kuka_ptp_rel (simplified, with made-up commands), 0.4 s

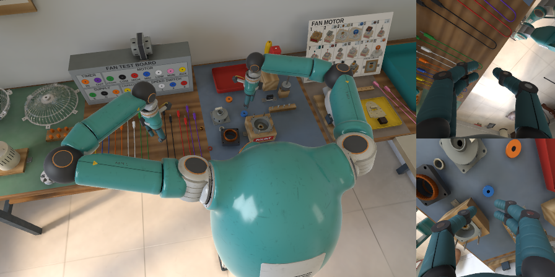R joints 95 41 -72 92 88 -89 98, 490 -55 110, 0 0 -100, 88 -47 0, 30, tips 0 -25 146, 12 23 147, -12 23 147. L joints 87 109 -64 134 -71 84 -104, 315 347 203, -2 0 -100, -87 -50 2, 25, tips 0 22 146, 12 -21 147, -12 -20 147. Torso joints 455. Base. Camera -253 233 1068, 52 -7 -85, -15 -99 -1

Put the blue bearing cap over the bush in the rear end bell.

R: PTP_REL {A1 -3.81, A2 -3.04, A3 -1.46, A4 -4.54, A5 -3.85, A6 3.58, A7 6.93}
R: GRIP(39.3)
R: SET_thumb({thumb_x 0.0, thumb_y -2.8, thumb_z 0.0})
R: SET_index({index_x 0.0, index_y 2.4, index_z 0.1})
R: SET_middle({middle_x 0.0, middle_y 2.4, middle_z 0.0})
L: PTP_REL {A1 -0.01, A2 0.05, A3 -0.01, A4 0.03, A5 0.01, A6 -0.03, A7 -0.02}
